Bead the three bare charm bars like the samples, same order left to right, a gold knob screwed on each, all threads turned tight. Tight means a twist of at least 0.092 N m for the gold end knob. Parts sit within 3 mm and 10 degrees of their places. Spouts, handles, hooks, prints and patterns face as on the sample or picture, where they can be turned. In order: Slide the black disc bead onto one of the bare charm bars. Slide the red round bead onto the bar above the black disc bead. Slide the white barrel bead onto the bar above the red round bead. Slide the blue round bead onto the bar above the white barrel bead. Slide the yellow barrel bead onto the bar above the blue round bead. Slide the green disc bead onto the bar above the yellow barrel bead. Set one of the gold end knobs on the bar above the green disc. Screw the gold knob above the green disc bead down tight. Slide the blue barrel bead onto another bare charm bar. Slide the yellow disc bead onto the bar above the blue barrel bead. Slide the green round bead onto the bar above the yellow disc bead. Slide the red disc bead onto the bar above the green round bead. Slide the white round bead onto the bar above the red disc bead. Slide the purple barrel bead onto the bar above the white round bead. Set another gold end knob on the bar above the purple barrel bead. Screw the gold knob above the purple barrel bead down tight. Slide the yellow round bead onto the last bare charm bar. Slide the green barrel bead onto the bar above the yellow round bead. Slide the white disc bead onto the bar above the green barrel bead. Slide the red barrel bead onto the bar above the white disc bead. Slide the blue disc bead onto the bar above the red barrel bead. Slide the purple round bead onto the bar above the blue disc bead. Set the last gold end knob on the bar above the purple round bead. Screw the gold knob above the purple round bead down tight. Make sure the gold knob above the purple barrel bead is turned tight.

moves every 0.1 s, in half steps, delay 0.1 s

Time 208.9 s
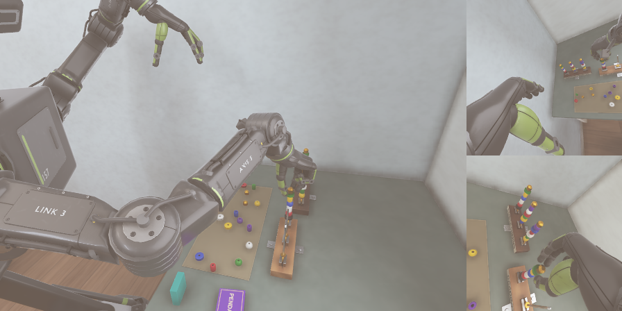C527 R535601394499600500583501556022t515528624i523565625m506565626r490540566l479539559e469569322 L464528442500600500403500477096t515512623i521394624m504394625r487393622l472396602e397508494

R497500499
Rt500505500i500496500m500494499
R496498500t500505500i500496500m500494499
Rt500505500i500496500m500494500
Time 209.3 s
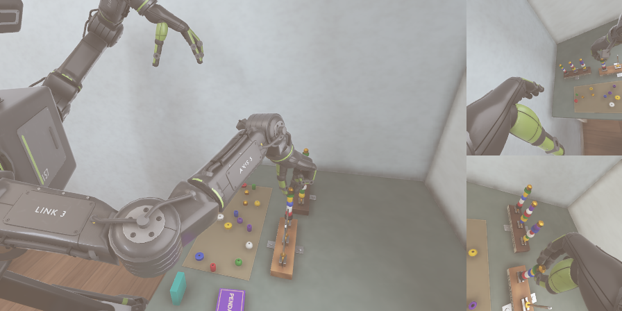C527 R535601394499600500583501556012t515534625i523561625m506559626r490540566l479539559e469569322 L464528442500600500403500477096t515512623i521394624m504394625r487393622l472396602e397508494

Rt500500499i500495500m500499500
Rt500505498i500498499m500497498
Rt501514495i499495498m500493496r500501498l500500499
Rt502523492i498491496m500488494r500500497l500500497
Rt503524491i498490496m499487494r500500497
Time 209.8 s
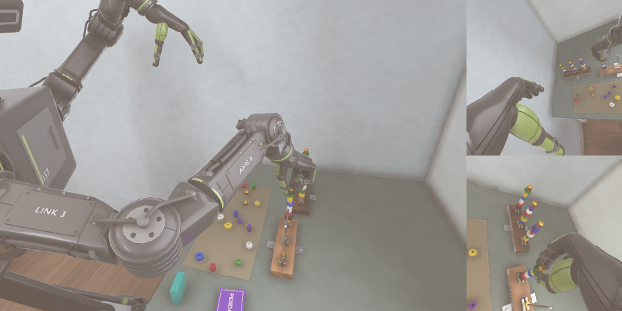C527 R535601394499600500583501556008t515536624i524558625m506559626r490540565l479539558e469569322 L464528442500600500403500477096t515512623i521394624m504394625r487393622l472396602e397508494

R497498499t502521492m499488494r500500497l501500497
Rt502518493i498492497m499489495r500500497
R499498498500512500500t501515495i499493498m500490496r500500497l501501498
R497498499500534500500r500500497l500501498
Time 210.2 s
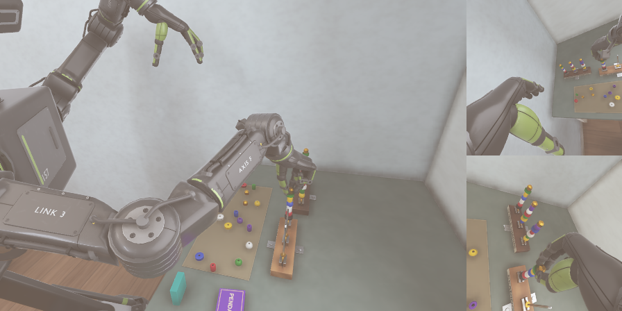C527 R535601394499600500584501554007t515536624i524558625m506558625r490540561l479540555e469569322 L464528442500600500403500477096t515512623i521394624m504394625r487393622l472396602e397508494

R497498499500550500500l500500498
R497498499500556500500r500501497l500500498
R499498498499544498500t504516494l500501498e504490522
R499498498497522499500
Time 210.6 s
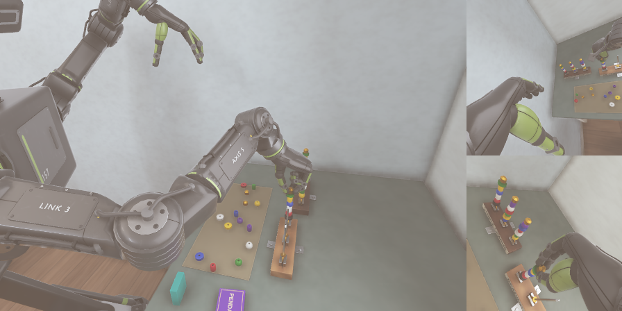C527 R535601394500600500598500520007t512536624i524557625m506559626r490541558l479540552e469568326 L464528442500600500403500477096t515512623i521394624m504394625r487393622l472396602e397508494

Rt506517494r500501499l500501499
Rt507520493i498493497m499488494l500501499
Rt507522491i498492496m499487493r499501499
R499498496501508502500t508523490i497491496m499486493r499501499
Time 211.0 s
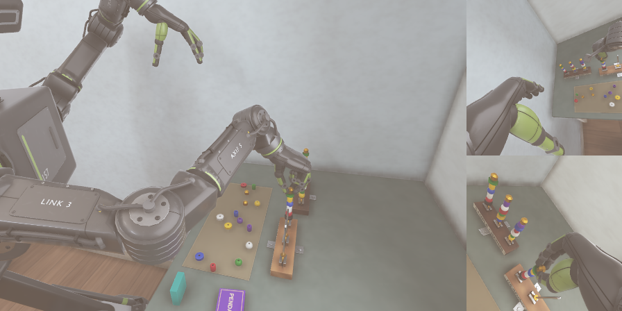C527 R534601394500600499598500518006t513536624i524557625m505558625r490542557l478542551e469568326 L464528442500600500403500477096t515512623i521394624m504394625r487393622l472396602e397508494

R499498498501524502500m500487494
R500496500500528500500t508522491i497490496m501489495r500501499
hold
hold
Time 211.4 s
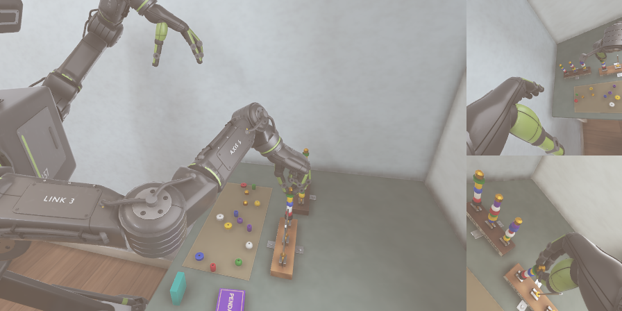C527 R535602394499600499600501503006t513537624i524558625m507557625r490543556l478542551e470567329 L464528442500600500403500477096t515512623i521394624m504394625r487393622l472396602e397508494

hold
hold
R498496501502496499500t504512496i499494498m499494498
R498496501502492499500t500499500i500499500m500499500
R497498499500486500500t500498500i500502500m500502500
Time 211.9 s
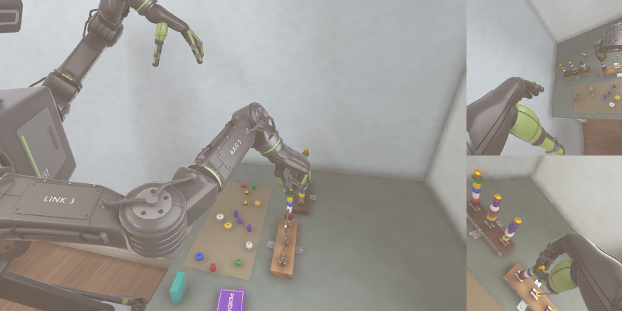C527 R535601394499600500600501506007t513536624i524558625m507557625r490543556l478542551e469568329 L464528442500600500403500477096t515512623i521394624m504394625r487393622l472396602e397508494

R497498499500476500500t500497500i500504500m501504500
R498498501500454500500t501494500i500507500m500507500r500499502l500499501
R497498499500440500500t502494500i499507500m500507500r500497503l501497503
R499498496500458500500i499503500m499505500r500498506l500499504
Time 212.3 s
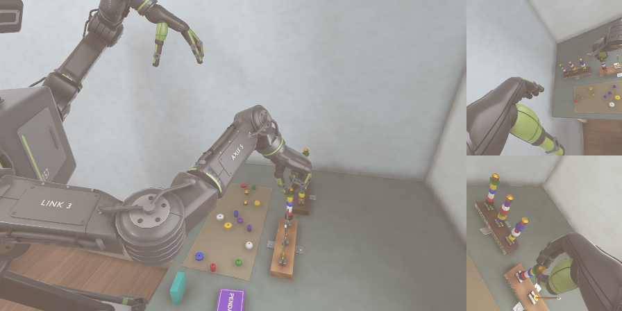C527 R535601394499600499595501531018t513531624i524564625m507563625r490542557l478541551e469569324 L464528442500600500403500477096t515512623i521394624m504394625r487393622l472396602e397508494

Rt501499500m499501500r500499504l500499503
Rr500500503l500499505
Rr500500502
Rt500504500i500496500m500495500r500500504l501500504
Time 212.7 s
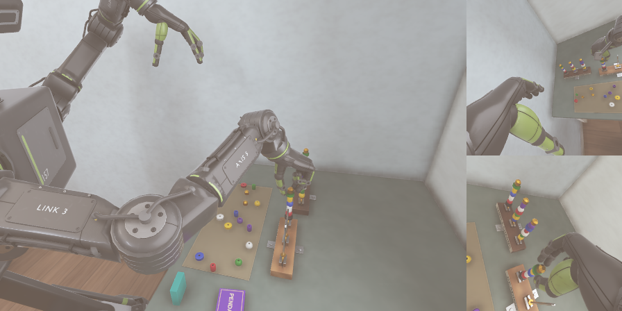C527 R535601394499600499590501543022t515528624i523566625m506566625r490540562l478539557e469569323 L464528442500600500403500477096t515512623i521394624m504394625r487393622l472396602e397508494

R497498499502500499500r500500504
R496498500t500504500i500496500m500495500
Rt500503500i500496500m500495500
Rt500503500i500496500m500495500
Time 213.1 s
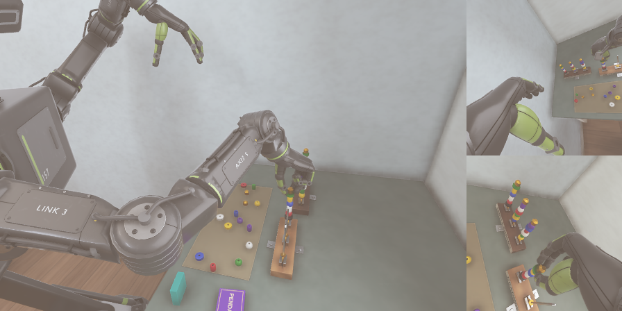C527 R534601394499600500590500543014t515532624i523561625m506561625r490540566l479539560e469569323 L464528442500600500403500477096t515512623i521394624m504394625r487393622l472396602e397508494

Rt500503500i500496500m500500499
Rt500504500i500501500m500501499
Rt501505498i500498499m500495498r500500499
Rt502513495i499493497m500490496r500500497l500500498
Rt502516494i498490497m499488496
Rt502517494m499488495r500500497l501500497
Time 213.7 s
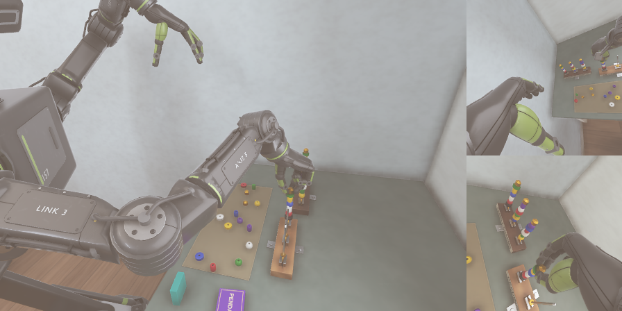C527 R535602394499600500590500543008t515536624i524558625m507560625r490540564l479539559e469569323 L464528442500600500403500477096t515512623i521394624m504394625r487393622l472396602e397508494

Rt502516494i498493497r500500497
R497498499500504500500r500500497l501501498
R497498499500524500500r500500497l500500498
R497498499500544500500i499493498m500490496r500500497l500500498
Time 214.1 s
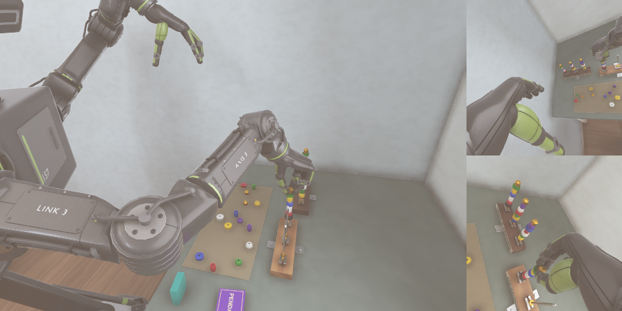C527 R535601394500600500592500540008t515536624i523558624m506559625r490540561l479540556e469569324 L464528442500600500403500477096t515512623i521394624m504394625r487393622l472396602e397508494

R497498499500554500500t502518493i499492497m500488495l500500498e504488528
R497496499500552500500t503516494i499493498m499489495r500501497l500501498
R499498496500532500500t504518493i498493497m499487494l500501498
R499498496t506521492i498492497m498485493l500501498
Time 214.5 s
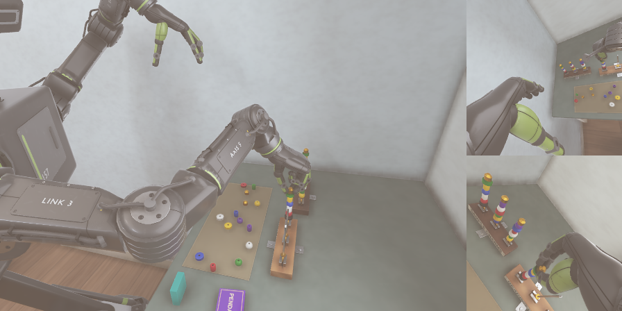C527 R534601395500600501600500505007t512536623i524556624m507560626r490540558l479540553e470567329 L464528442500600500403500477096t515512623i521394624m504394625r487393622l472396602e397508494

Rt507523490i498492496m499484492r500501499
Rl500501499
R499498496500504500500t507524490i498491496r499502499
R499498496500518500500m498483492
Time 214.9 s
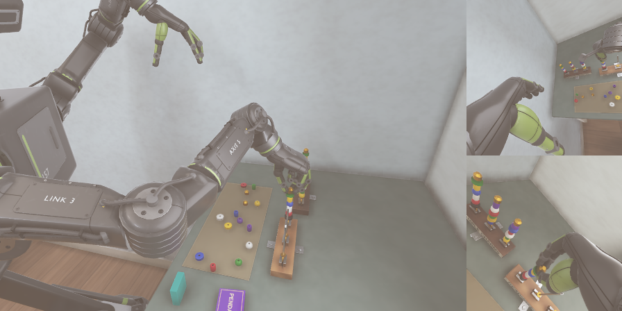C527 R534601394500600501600500503007t513537623i524556624m507560626r490541556l478542551e470567329 L464528442500600500403500477096t515512623i521394624m504394625r487393622l472396602e397508494

R500498496500528500500
R500498496500522500500
Rt508524490i498491497m501486494
hold
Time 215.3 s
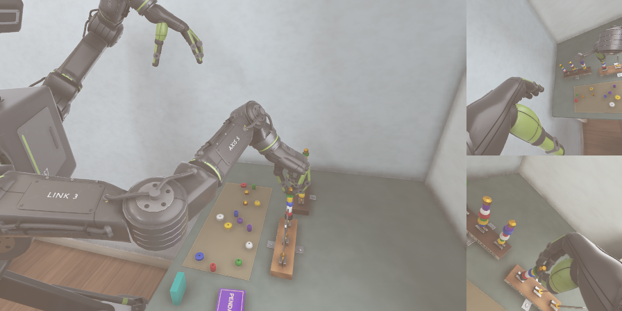C527 R534602395500600500599500488005t512537623i524556624m504557625r490543556l478542551e470567333 L463528442500600500403500477096t515512623i521394624m504394625r487393622l472396602e397508494

hold
R499498498500496500500t506518493i498492497m500490495
R499498498500492500500t501506498i499497499m500497498
R499498498500484500500t499499500i500501500m499501500
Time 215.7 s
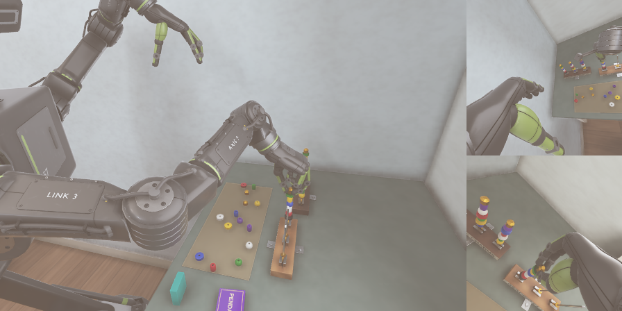C527 R535601394500600500599500490006t514536623i525557625m505557625r490543556l478542551e470567332 L464528442500600500403500477096t515512623i521394624m504394625r487393622l472396602e397508494

R499498498500474500500t499497500i500503500m499503500
R499500496500450500500t500496500i500505500m499505500
R497500497500426500500t501494500i500507500m501508500r500500503l501498502
R497498499500414500500i499505501m501505500r500499504l500499503
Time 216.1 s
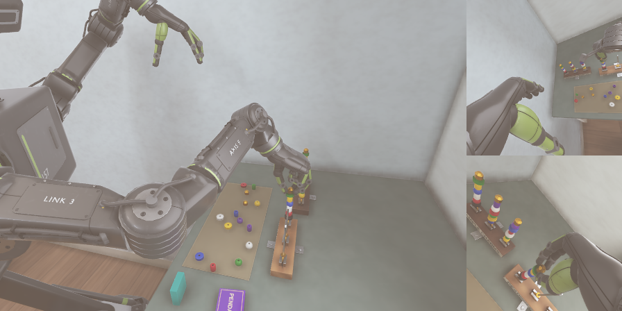C527 R535602394500600500598501519014t513532624i525561625m504561625r490543556l478542551e469569325 L464528442500600500403500477096t515512623i521394624m504394625r487393622l472396602e397508494

R499496498502418499500t502497501m502503500r500498507l501498506
R499496498502448499500m501500500r500499504l500500504
Rr500501503l500500502
R498496501500496500500r500500502l500500502
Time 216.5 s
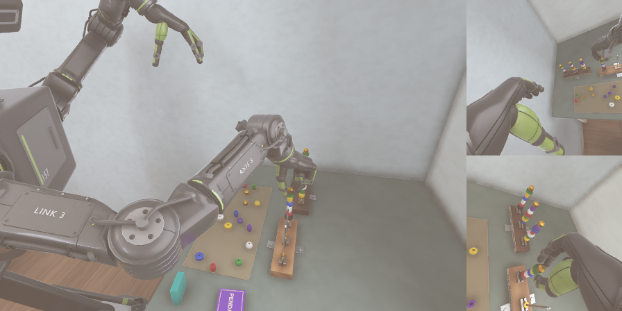C527 R535601394500600500579500562022t515528624i524565626m506565625r490541562l478540557e469569322 L464528442500600500403500477096t515512623i521394624m504394625r487393622l472396602e397508494

Rr500500502
hold
R497498499t500506500i500494500m500495500r500499502l501499502
hold
